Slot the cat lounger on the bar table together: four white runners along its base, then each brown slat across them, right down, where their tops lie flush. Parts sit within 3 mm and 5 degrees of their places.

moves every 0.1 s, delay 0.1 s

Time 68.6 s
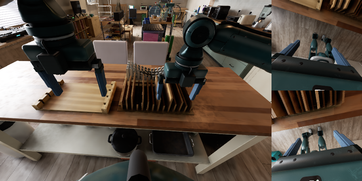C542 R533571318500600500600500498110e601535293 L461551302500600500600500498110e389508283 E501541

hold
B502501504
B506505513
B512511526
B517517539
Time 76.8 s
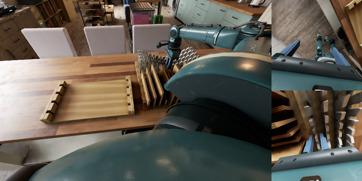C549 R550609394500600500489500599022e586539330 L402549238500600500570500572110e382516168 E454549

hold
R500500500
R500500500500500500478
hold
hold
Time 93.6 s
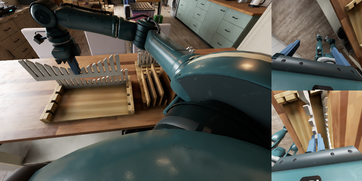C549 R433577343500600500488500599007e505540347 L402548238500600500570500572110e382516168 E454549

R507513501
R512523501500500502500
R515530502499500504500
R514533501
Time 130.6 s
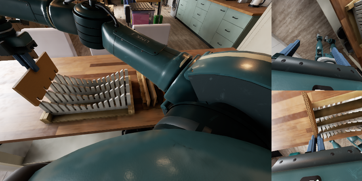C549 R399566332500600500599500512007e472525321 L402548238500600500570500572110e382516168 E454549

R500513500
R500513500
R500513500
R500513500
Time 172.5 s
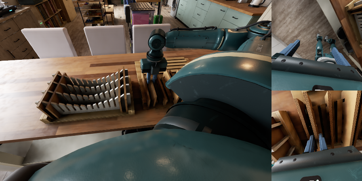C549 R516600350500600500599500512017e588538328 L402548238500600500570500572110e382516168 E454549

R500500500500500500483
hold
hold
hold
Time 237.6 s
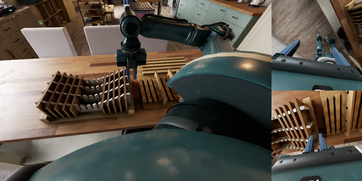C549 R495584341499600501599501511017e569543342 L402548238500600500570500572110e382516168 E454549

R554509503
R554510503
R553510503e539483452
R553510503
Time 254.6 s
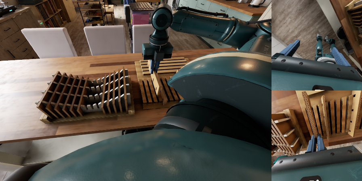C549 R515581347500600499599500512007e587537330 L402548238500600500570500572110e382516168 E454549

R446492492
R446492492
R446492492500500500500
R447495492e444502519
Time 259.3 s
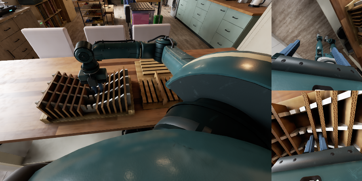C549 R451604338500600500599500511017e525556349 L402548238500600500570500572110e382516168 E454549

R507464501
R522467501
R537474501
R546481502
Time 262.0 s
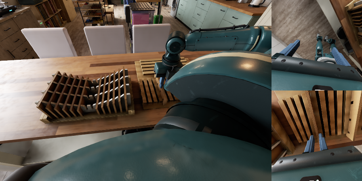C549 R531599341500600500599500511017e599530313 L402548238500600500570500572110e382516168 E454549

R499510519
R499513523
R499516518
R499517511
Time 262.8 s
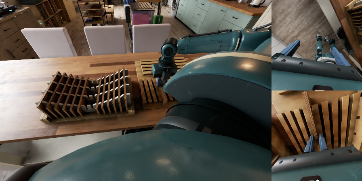C549 R530608351500600500599500512017e595532320 L402548238500600500570500572110e382516168 E454549

hold
R500500500500501500483
hold
hold
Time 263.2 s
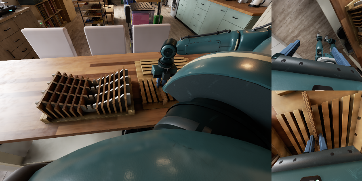C549 R530609352500600500599500511008e595532320 L402548238500600500570500572110e382516168 E454549

hold
hold
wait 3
R500494500
R499485500
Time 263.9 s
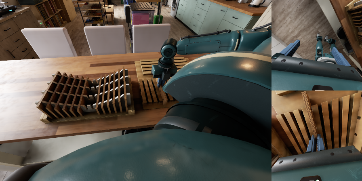C549 R530609352500600500599500511007e595532320 L402548238500600500570500572110e382516168 E454549

R498473500
R494463499
R479463496
R464468494
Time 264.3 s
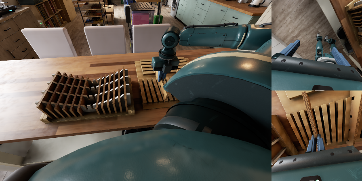C549 R528596351499600501599500511007e596532318 L402548238500600500570500572110e382516168 E454549

R454474493
R451477493
R450478492
R451478491
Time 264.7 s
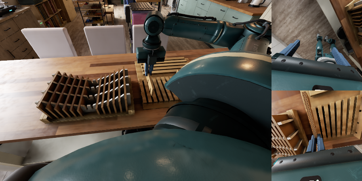C549 R509585348500600501599500511007e584538332 L402548238500600500570500572110e382516168 E454549

R450481491e450509531
R448486491e445506527
R447494492e444505522
R446501491e443506517
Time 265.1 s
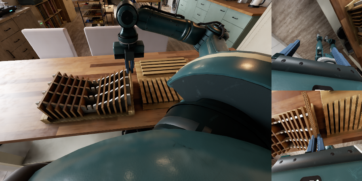C549 R487578345500600500599500512007e562544345 L402549238500600500570500572110e382516168 E454549

R446507491
R448512491
R448515491
R450517491
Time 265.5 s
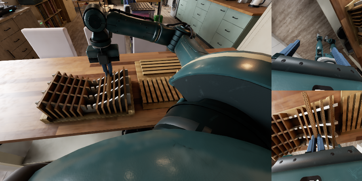C549 R465581341501600500599499511007e538546351 L402548238500600500570500572110e382516168 E454549

R451517492
R454517493
R463514494
R472512495
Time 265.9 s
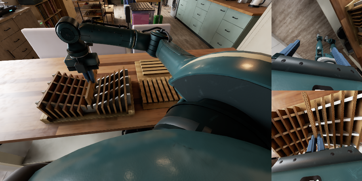C549 R444588338501600500599499511007e518549350 L402548238500600500570500572110e382516168 E454549

R484510498
R493509499
R498506500
hold
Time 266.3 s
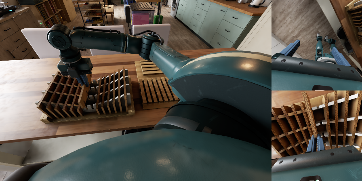C549 R438592337500600500599500511007e511552347 L402548238500600500570500572110e382516168 E454549

hold
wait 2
R501505500
R501510500e503500501
R500513500e501503500
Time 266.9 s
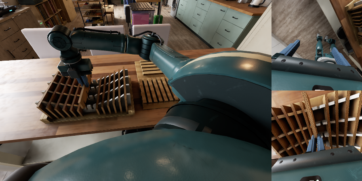C549 R438593337500600501599500511007e511552347 L402548238500600500570500572110e382516168 E454549

R500513500e500506499
R500513500e501506499
R500513500e501506499
R500513500e500506499
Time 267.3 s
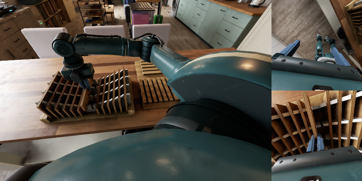C549 R438598337500600500599500512007e512554347 L402548238500600500570500572110e382516168 E454549

R500514500e500506499
R500514500e501505499
R501513500
R500511500
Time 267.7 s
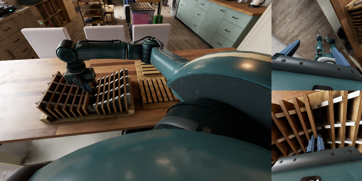C549 R438604337500600500599500511007e512556347 L402548238500600500570500572110e382516168 E454549

R500509500
R500506500
hold
hold
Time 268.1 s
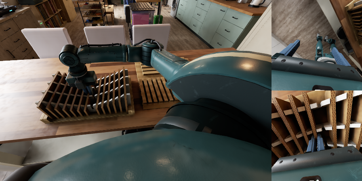C549 R438607337500600500599500511007e512558347 L402548238500600500570500572110e382516168 E454549

hold
R500500500
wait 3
R500500500500500500510
hold
hold
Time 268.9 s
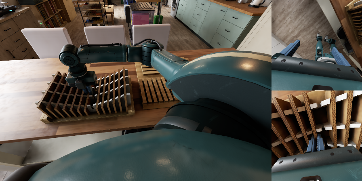C549 R438607337500600500599500511011e512558347 L402548238500600500570500572110e382516168 E454549

hold
R500498500
R500494500
R500485500
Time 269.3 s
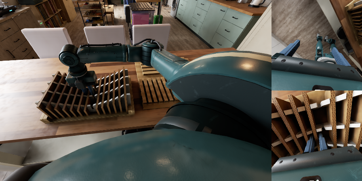C549 R438607337500600500599500511017e512558347 L402548238500600500570500572110e382516168 E454549

R501472501
R508465501
R523467502
R538475503
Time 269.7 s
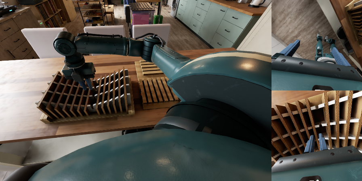C549 R441595337500600501599500512017e513554348 L402548238500600500570500572110e383516168 E454549

R547482504
R551487504
R552489504
R553490504e554489499
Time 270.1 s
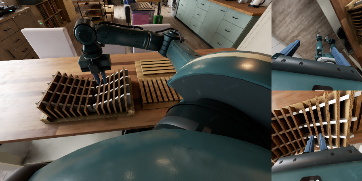C549 R463587339499600501599501511017e536550351 L402548238500600500570500572110e382516168 E454549

R554493504
R554495504
R554498504
R555500504
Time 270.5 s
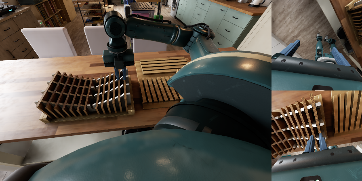C549 R483584340499600501599501511017e554546348 L402548238500600500570500572110e382516168 E454549

R554503504
R554505504
R554507504
R553508503
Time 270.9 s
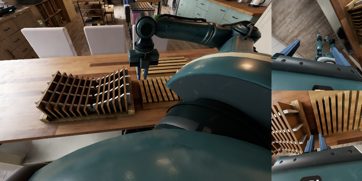C549 R507585342499600501599501512017e578540337 L402548238500600500570500572110e382516168 E454549

R553509504
R553509504
R553509504
R553509504
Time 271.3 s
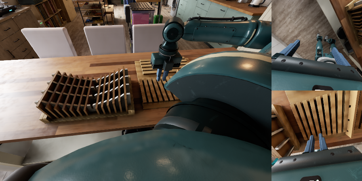C549 R529589343499600500599501512017e597531316 L402548238500600500570500572110e382516168 E454549

R553509504500500499500
R552509504e514489459
R549509504e511494464
R544508504e507496471
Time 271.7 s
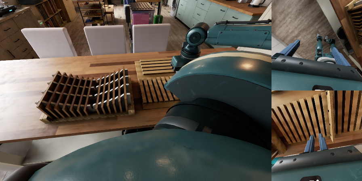C549 R552594345500600500599500512017e605525297 L402548238500600500570500572110e382516168 E454549

R536507503
R526506502
R514507501
R506507500
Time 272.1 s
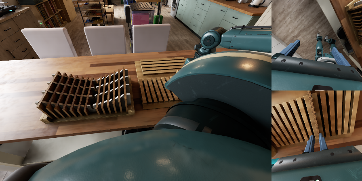C549 R565597346500600500599500512017e608523287 L402548238500600500570500572110e382516168 E454549

hold
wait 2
R500500500
hold
hold
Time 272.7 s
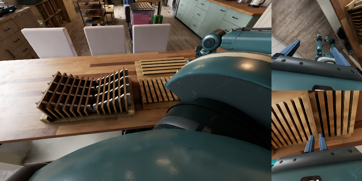C549 R566598346500600500599500512017e608523286 L402548238500600500570500572110e382516168 E454549

R499503505
R498507511
R498511516
R498514519500500501500
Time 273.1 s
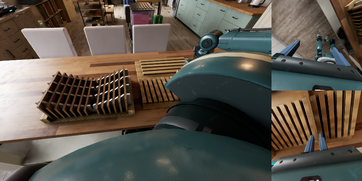C549 R566600349500600500599500511017e607524289 L402548238500600500570500572110e382516168 E454549

R498517516
R499518511
R499514506
R499509503
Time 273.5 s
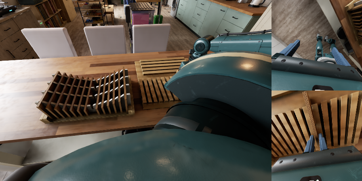C549 R565608355499600500599501512017e606526296 L402548238500600500570500572110e382516168 E454549

R500504502
hold
hold
R500500500500500500483
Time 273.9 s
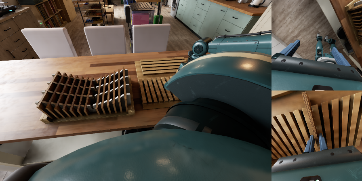C549 R565609355499600500599501511017e605526298 L402548238500600500570500572110e382516168 E454549

hold
hold
hold
hold
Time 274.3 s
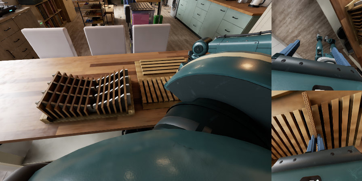C549 R565609355499600500599501511007e605526298 L402548238500600500570500572110e382516168 E454549

hold
R500494500
R499485500e502501495
R497472499e503499491
R492464499e502498493
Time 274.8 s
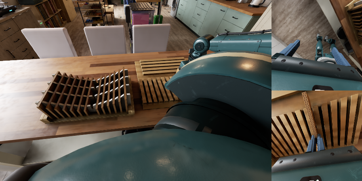C549 R565605355499600500599501511007e606527297 L402548238500600500570500572110e382516168 E454549

R477468496e499500503
R460476494e495503517
R450483493e491505527
R446487493e487507534
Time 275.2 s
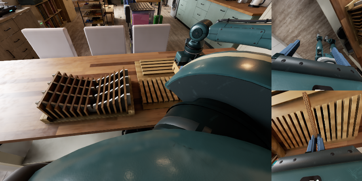C549 R553592354499600501599501512007e605527298 L402548238500600500570500572110e382516168 E454549

R445489492e484511538
R446488491e479514541
R446488491
R446488492
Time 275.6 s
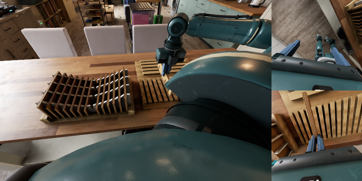C549 R527586350500600501599500512007e595533319 L402549238500600500570500572110e382516168 E454549

R445488492
R446488492
R446488492
R446489492
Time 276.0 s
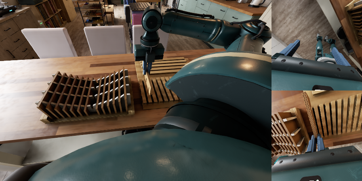C549 R506582347500600500599500512007e582539333 L402549238500600500570500572110e382516168 E454549

R446490491500500500500
R446492491
R445498492e442506519
R446506492e446500513
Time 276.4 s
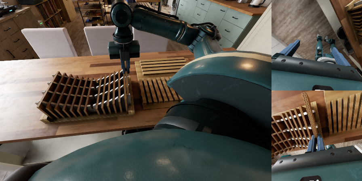C549 R483578343500600500599500512007e558545347 L402549238500600500570500572110e382516168 E454549

R446514492e448500508
R448519491e452503504
R451520492
R455519493
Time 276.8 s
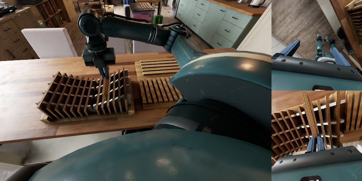C549 R460584340501600500599499512007e535546351 L402549238500600500570500572110e382516168 E454549

R462517495
R471515496
R483511498
R493509499
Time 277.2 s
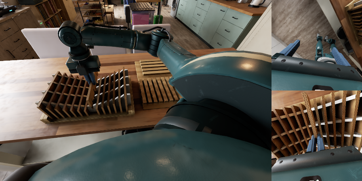C549 R445591338500600500599500511007e518549349 L402549238500600500570500572110e382516168 E454549

R498506500
hold
hold
hold
hold
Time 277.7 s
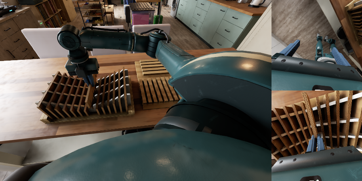C549 R444592338500600500599500512007e518550349 L402549238500600500570500572110e382516168 E454549

R501505499
R501510499
R500513499
R500513500
R500513500
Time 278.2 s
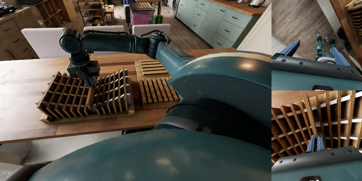C549 R445596337500600500599500512007e518552349 L402549238500600500570500572110e382516168 E454549

R500513500
R500513500
R500514500
R500514500
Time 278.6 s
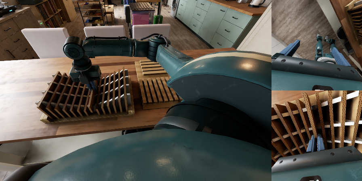C549 R445602337500600500599500511007e518555349 L402549238500600500570500572110e382516168 E454549

R501513499
R501511500
R500510500e500501500
hold
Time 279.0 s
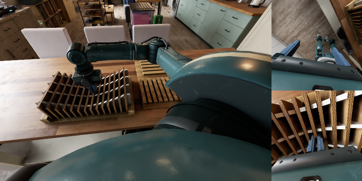C549 R445607337500600500599500511007e519557348 L402549238500600500570500572110e382516168 E454549

hold
R501503500
hold
R500500500
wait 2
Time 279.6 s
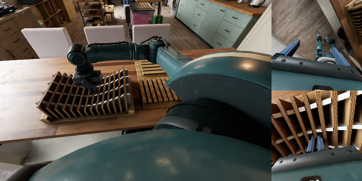C549 R444607337500600500599500511007e519556348 L402548238500600500570500572110e382516168 E454549

hold
R500500500500500500510
hold
hold
hold
